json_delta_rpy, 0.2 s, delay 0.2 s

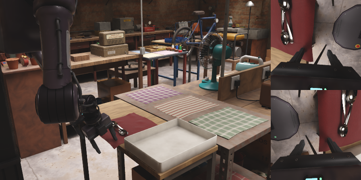R 269 -73 0, 35 0 -93, 93 -1 35, 76. L 271 85 -1, 36 -1 -93, -93 1 -36, 76. Base. Camera -176 -902 526, 56 77 -30, 80 -59 -3

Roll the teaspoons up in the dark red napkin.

{"right": {"position": {"x": 2.1, "y": -0.2, "z": 0.1}, "rotation": {"roll": 0.0, "pitch": -3.3, "yaw": 0.0}, "grip": 0.60}, "left": {"position": {"x": 1.3, "y": 1.0, "z": 0.8}, "rotation": {"roll": -0.3, "pitch": -4.0, "yaw": 0.0}, "grip": 0.60}}
